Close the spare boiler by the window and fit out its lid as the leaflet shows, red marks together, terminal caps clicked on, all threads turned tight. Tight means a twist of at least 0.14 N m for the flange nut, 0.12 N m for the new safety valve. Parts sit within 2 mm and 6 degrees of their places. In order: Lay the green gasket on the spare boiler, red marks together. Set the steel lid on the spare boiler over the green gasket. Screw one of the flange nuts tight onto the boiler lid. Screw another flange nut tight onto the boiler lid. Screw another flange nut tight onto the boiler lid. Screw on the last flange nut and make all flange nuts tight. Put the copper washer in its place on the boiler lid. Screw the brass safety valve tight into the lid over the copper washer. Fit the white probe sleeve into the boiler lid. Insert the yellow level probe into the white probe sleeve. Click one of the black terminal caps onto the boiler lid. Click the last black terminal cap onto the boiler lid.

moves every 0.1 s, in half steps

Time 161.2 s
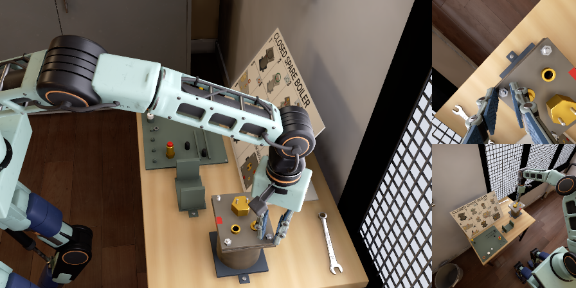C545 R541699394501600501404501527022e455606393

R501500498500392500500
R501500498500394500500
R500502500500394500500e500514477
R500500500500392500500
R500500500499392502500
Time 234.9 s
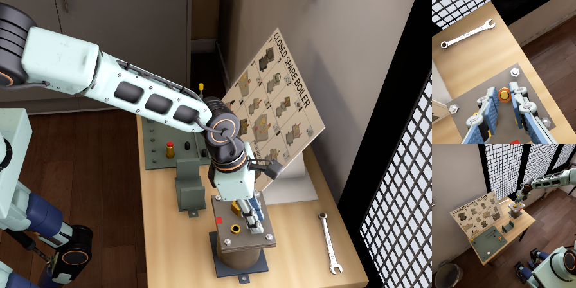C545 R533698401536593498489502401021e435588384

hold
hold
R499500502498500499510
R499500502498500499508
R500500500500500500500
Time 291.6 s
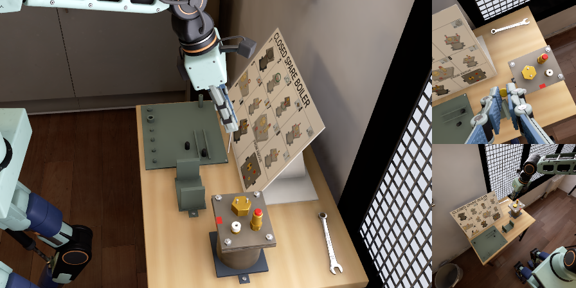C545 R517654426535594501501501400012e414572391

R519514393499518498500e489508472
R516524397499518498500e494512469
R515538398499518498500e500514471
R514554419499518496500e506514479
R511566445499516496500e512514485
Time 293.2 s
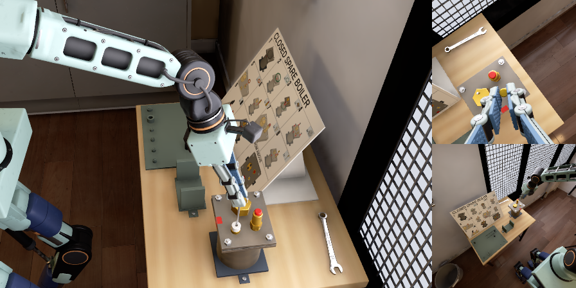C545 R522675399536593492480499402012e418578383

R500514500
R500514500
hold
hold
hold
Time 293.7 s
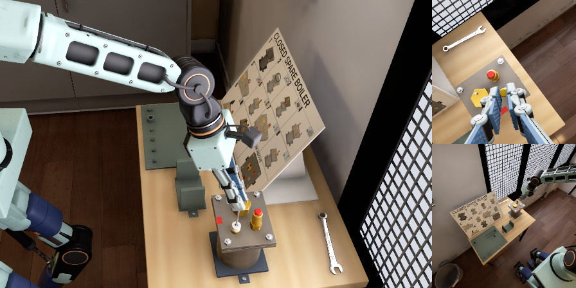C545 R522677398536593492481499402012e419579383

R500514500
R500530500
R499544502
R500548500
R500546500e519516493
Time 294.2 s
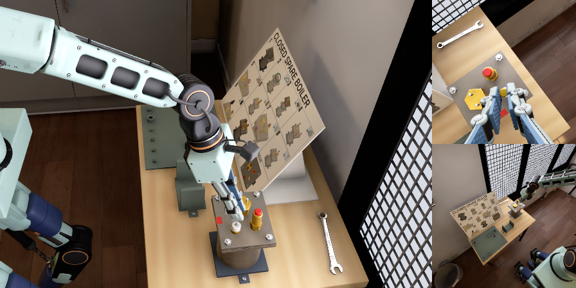C545 R522686399536593492480499402012e422581383

R500542500e519516493
R500532500e513510497
R499520502e509506498
hold
hold
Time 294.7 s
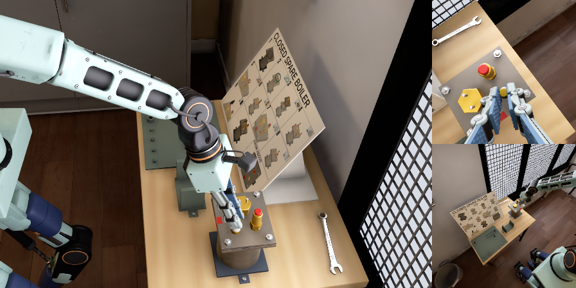C545 R522692399536593492480499402012e425583382

R500504500
hold
R500504500499500502511
hold
hold
hold
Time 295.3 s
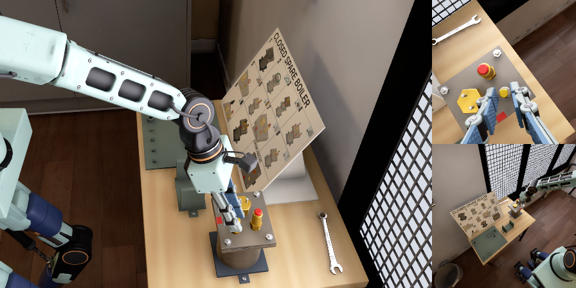C545 R522693399536593491480498402023e426583382

R500500500
hold
hold
hold
R500482500
R499464502
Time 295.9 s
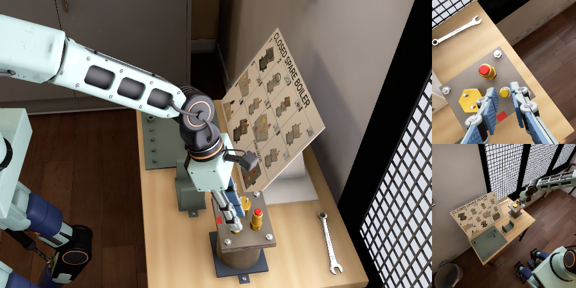C545 R522690399536593491480499402023e425583382

R497446512500498500500
R495440528500494500500
R488452559500492500500e483480518
R481474586502490501500
R478496602501488502500
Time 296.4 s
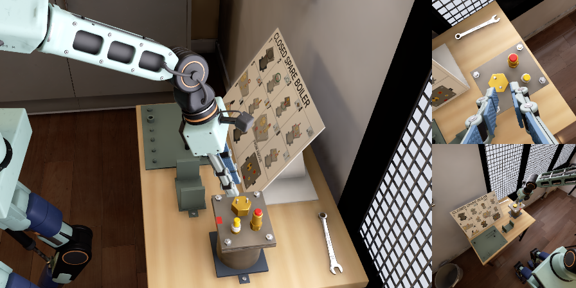C545 R519680410536593494486499401023e420577386

R479510608501488502500
R479522608502488501500
R477528606502488501500e528500535
R476534603502488501500e533506532
R478538602502488501500e538510535
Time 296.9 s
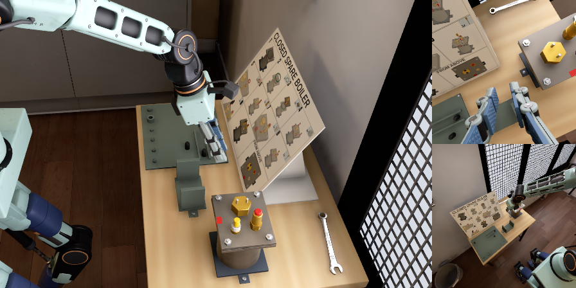C545 R513685439536593498497499400023e427576397

R478544602502488501500e543514541
R479546600502488501500e544518543
R478552598502488501500e548522546
R479556594500488500500e551526549
R480562590500488500500e552532552
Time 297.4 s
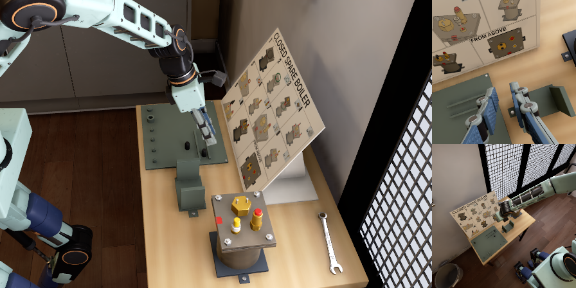C545 R507701469535594503509500400023e439581409

R483566585502488501500e550536551
R485574569502490499500e549540549
R488578553502490499500
R494564529
R499544510502496501500
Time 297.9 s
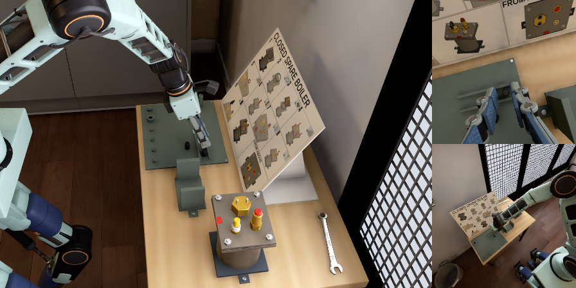C545 R504719483535594507517501401023e452592422

R500522500
hold
hold
hold
R500506500
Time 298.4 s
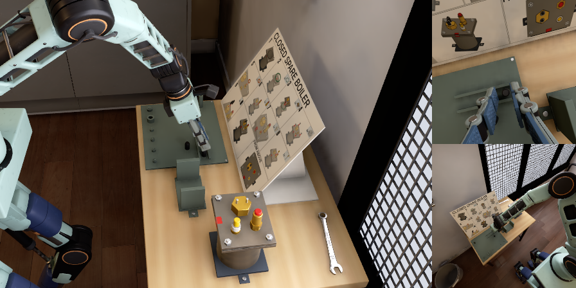C545 R504721483534594508518502402023e453593422

R500514500
R500524500
R500528500
R500526500
R500520500
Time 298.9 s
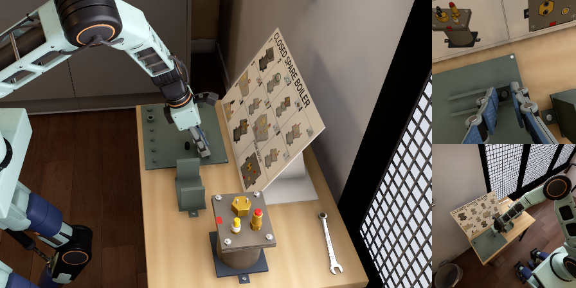C545 R504727483534594508517502402023e456597424

hold
R500504500
hold
hold
R500500500501500498477
hold
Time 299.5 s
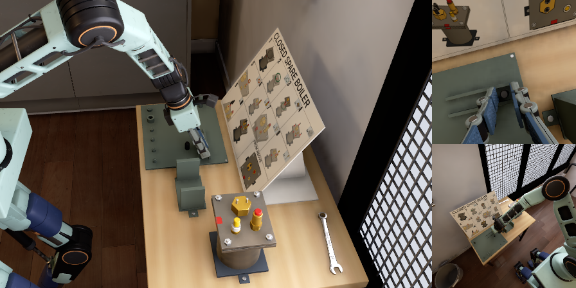C545 R504728483535593508517502402020e456598425

R500500500500500500500
R500500500
hold
hold
hold
hold
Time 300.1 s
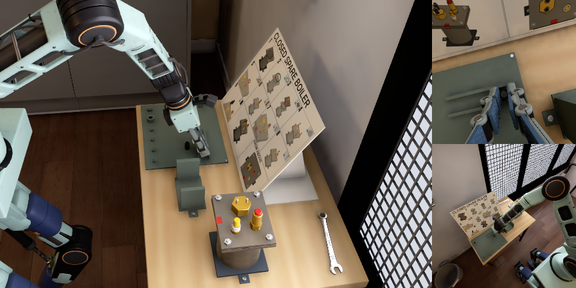C545 R504728483535593508517502402012e456597425

R500482500
R500464500
R501444496500502500500e476470481
R502430492500504500500e470464473
R508416477499508502500e459456466
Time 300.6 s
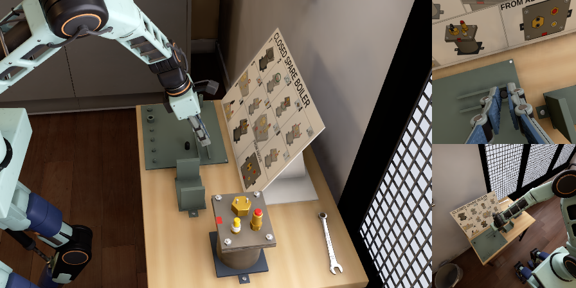C545 R504717482535593507516502401012e451591421

R512406462499510502500e451454460
R519408447499508502500e449458451
R524418436500508500500e452464449
R526426426500510500500e453470450
R528432421500510500500e455478452
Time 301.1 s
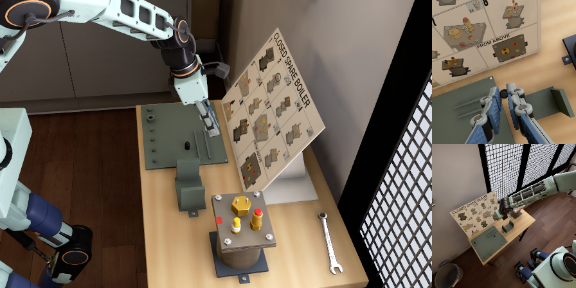C545 R510692465535593504507502400012e437580408

R531438415500508500500e458484455
R531442409498508501500e462488457
R533450409498510499500e470492459
R534458406500510500500
R535464402500510500500
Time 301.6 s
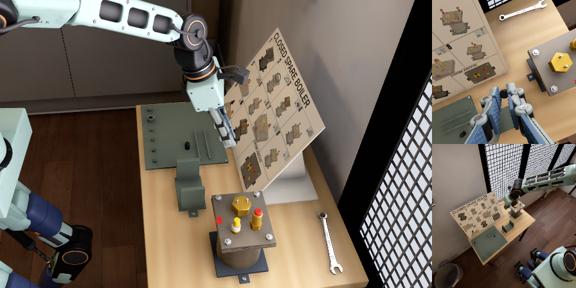C545 R518677440536593501499501400012e428577396

R534472399500510500500
R534486399498510499500e492512461
R533500401498508499500e500520461
R531524417498508499500e508522469
R520542441499508498500
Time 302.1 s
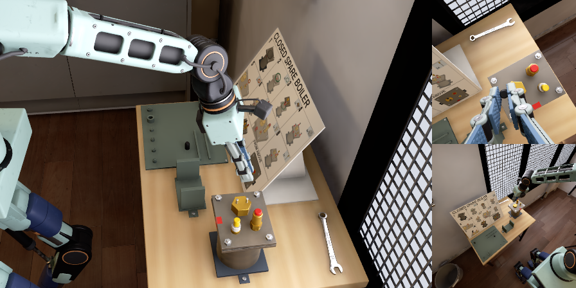C545 R527678415535594498491501400012e426581386

R512546470
R503538490
R501522498500502500500
R499508502
hold
hold
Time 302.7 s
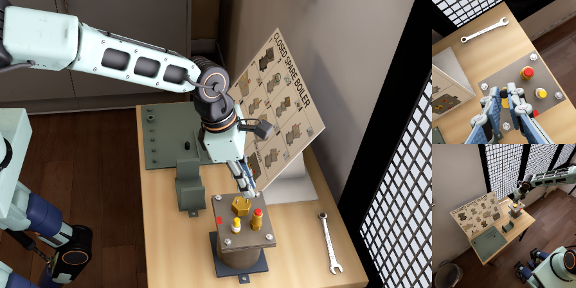C545 R528685413536593497489501401012e429584385

R500508500
R500516500
R500522500
R500524500
R500524500
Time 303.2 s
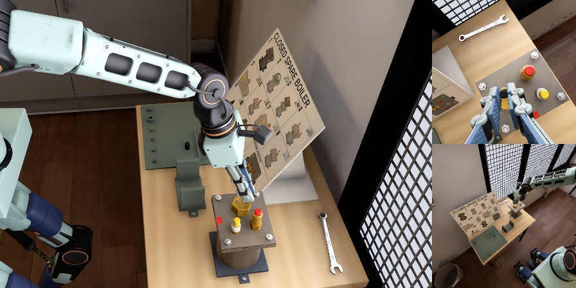C545 R528689413536593497489501401012e431585385

R500522500
R500516500
hold
hold
R500506500
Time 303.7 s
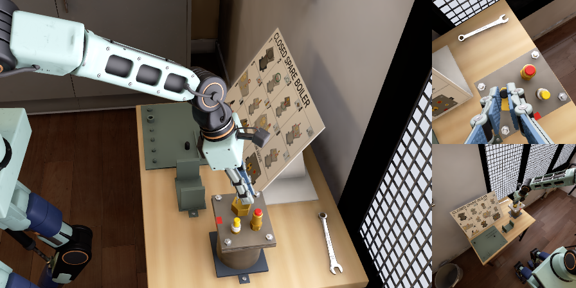C545 R528690413537593497489501401012e431585385

R500496500e498504491
R500494500e498504491
Re499502498
hold
hold
hold
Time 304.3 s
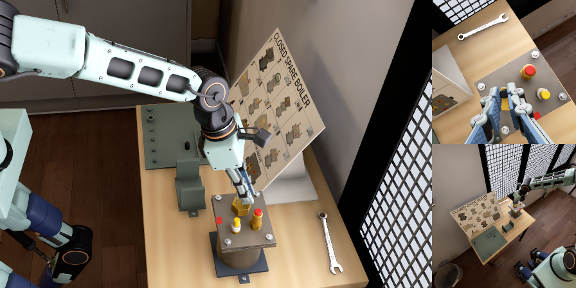C545 R528690413536593497489501401013e431586384

R500494500500500500511
hold
hold
hold
hold
hold
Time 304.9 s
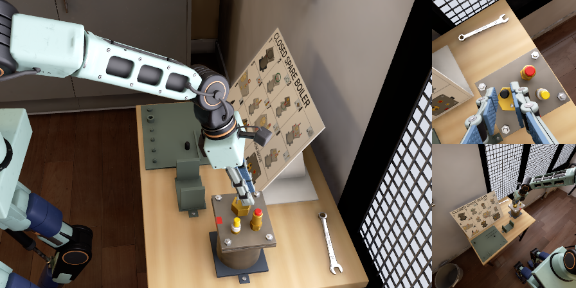C545 R528689413536593497489501401024e431585384

R500484500
R499464504500498500500
R491446516500494500500
R482440535499488502500
R471452562499484502500
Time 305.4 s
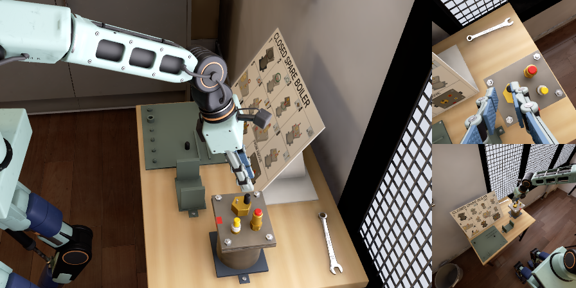C545 R526679416536593499494501400024e426581386

R460472586499482502500e484478521
R452494599499482502500e494482523
R452508601499482502500e501486527
R453518603501480502500
R454524599501480502500
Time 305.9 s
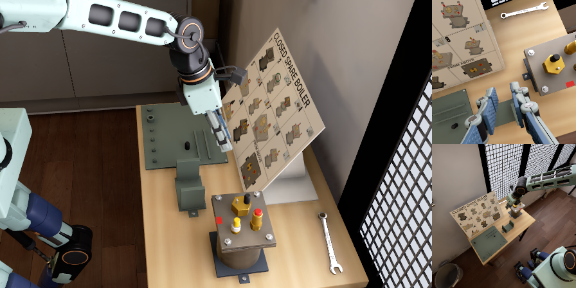C545 R514677442534594504511500401024e425576393

R455532596501480502500
R454538593499480502500
R455546596500480500500e530508535
R456550592502482501500
R458558584502482501500
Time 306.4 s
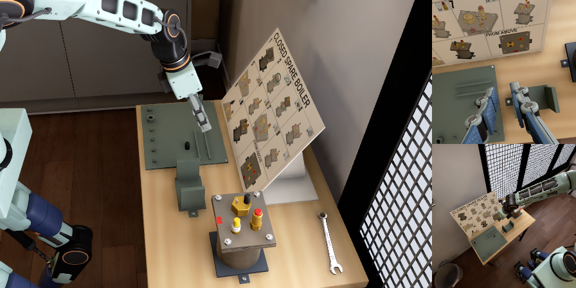C545 R502689468532594510528500404024e432577404

R461564581502480501500
R464576577502480501500
R469582566502480499500e553534548
R476588549501482498500e553540541
R483588533501484498500
